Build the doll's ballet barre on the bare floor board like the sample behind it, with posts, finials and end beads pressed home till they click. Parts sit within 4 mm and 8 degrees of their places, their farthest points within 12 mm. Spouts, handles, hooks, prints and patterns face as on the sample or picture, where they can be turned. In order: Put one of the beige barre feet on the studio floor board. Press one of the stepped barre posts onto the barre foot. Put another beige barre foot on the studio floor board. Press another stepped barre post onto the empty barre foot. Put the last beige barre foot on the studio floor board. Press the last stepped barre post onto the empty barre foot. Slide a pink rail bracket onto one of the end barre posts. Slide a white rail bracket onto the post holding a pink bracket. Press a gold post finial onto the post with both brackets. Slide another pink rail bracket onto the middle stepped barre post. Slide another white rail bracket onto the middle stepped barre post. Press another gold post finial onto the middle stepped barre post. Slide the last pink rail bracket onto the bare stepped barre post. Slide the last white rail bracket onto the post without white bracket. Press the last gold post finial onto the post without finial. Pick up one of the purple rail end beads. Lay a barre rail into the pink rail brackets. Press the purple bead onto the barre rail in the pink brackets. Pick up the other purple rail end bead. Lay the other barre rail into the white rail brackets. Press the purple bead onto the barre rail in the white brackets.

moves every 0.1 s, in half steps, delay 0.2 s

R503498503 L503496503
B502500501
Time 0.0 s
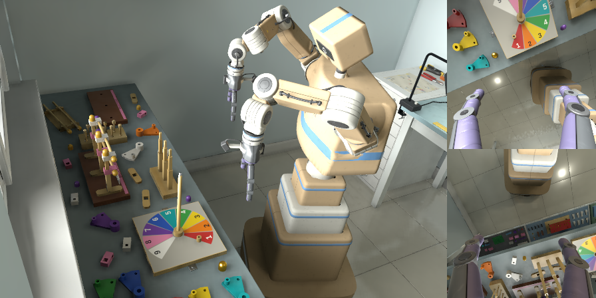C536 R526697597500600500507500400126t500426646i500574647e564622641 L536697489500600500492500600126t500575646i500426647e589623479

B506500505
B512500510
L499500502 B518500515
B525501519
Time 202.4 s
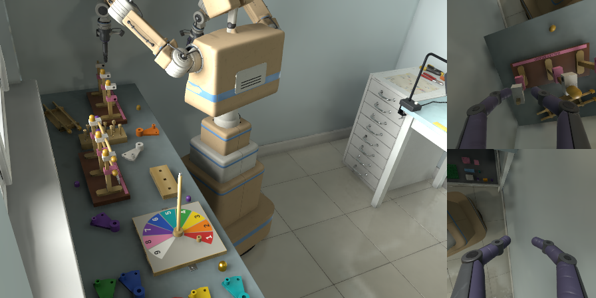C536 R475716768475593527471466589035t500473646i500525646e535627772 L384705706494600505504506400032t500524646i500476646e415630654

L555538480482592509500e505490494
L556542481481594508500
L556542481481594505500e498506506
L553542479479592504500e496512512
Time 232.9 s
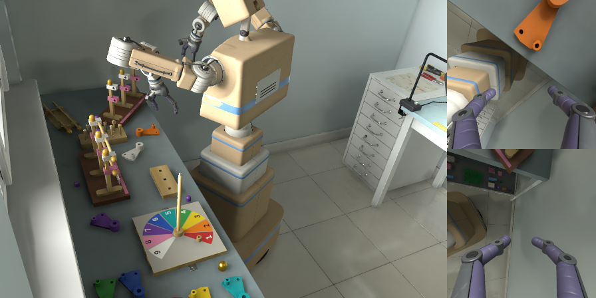C536 R473715737470593522454465582035t500473646i500525646e530627753 L458741656526595515412517545091t500554646i500447646e426650599

hold
hold
hold
hold
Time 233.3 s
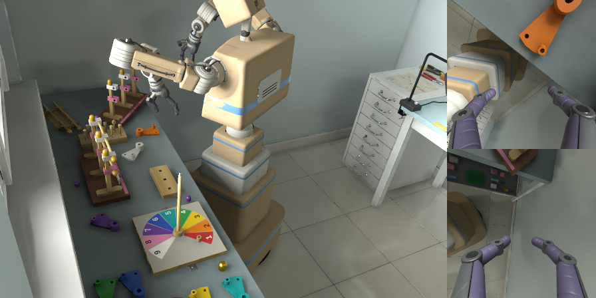C536 R472716736470593521453466581035t500473646i500525646e530627752 L458741655526595515412517543091t500554646i500447646e427650596

hold
L491490492500492500500t500489500i500509500
L476482485498484499500t500485500i500512500
L461476478497478497500t500487500i500512500
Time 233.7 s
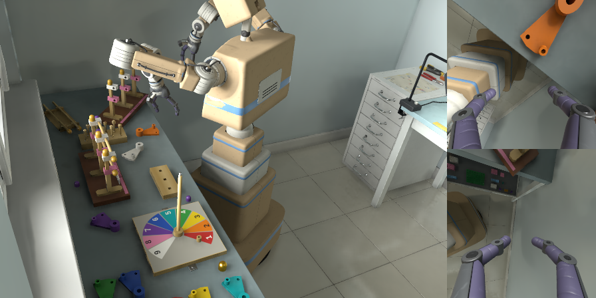C536 R472716736470593522453466581035t500473646i500525646e530627752 L458741655526595515412517544091t500554646i500447646e427650596

L448476476496472499500t500494500i500512500
L436474468495464496500i500512500
L427470463495460496500t500498500i500512500
L419466457497456495500t500489500i500512500
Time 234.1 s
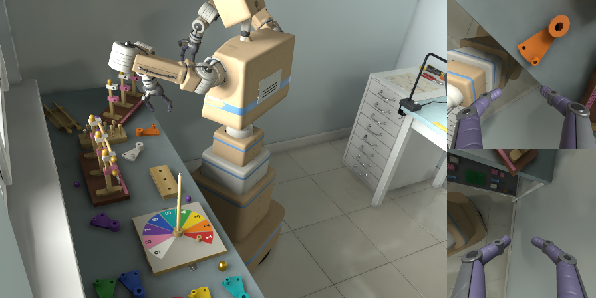C536 R472716736470593522453466581035t500473646i500525646e530627752 L448736650524595518405519525063t500540646i500461647e430650584

L416466455497452495500t500488500i500510500e519496451
L412466449498448496500t500488500i500505500
L411464448498446496500t500494500i500504500
L410466442499444494500t500498500
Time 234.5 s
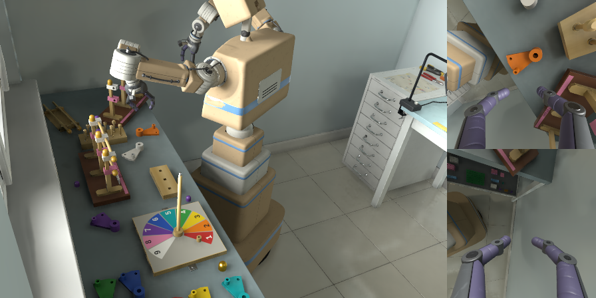C536 R472716736470593522453466581035t500473646i500525646e530627752 L430730641522595524403524492040t500530646i500474647e434650572

L413468439499444494500t500494498i500510498
L411468435499442494500t500498500i500501500
L413470432499442494500t500498500
L417472427500442497500
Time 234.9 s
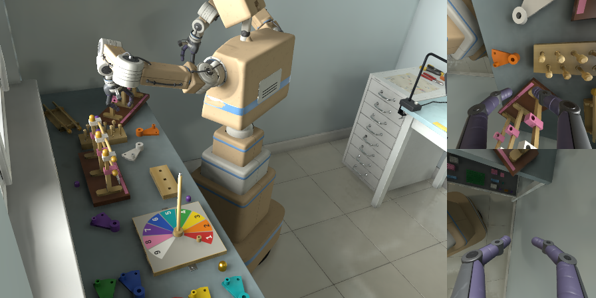C536 R472716736470593522453466581035t500473646i500525646e530627752 L410723628515593533416529454028t500524646i500480646e437652565

L421478426500444497500
L425482421500444497500e502492501
L429486416498444499500
L437492415497448500500
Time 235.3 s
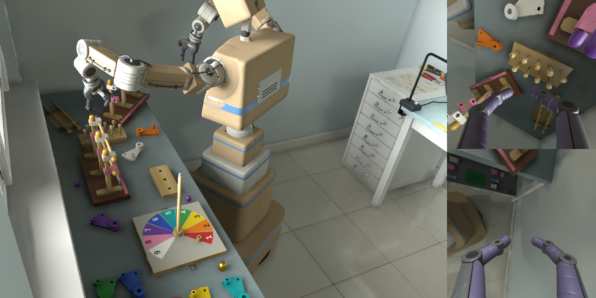C536 R472716736470593522453466581035t500473646i500525646e530627752 L393719615505593538440533427030t500524646i500478646e438653564

L444500410497450500500
L455508409497454500500
L463516403494458501500
L476526406493464499500
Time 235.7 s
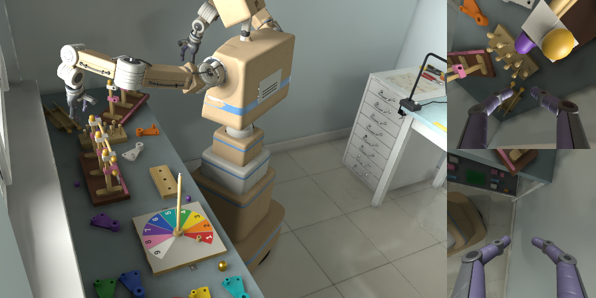C536 R472716736470593522453466581035t500473646i500525646e530627752 L379718597493592538473534410030t500524646i500477646e438652564

L486532409490468500500
L499536409488474498500
L511538411488480498500
L521540411486486499500
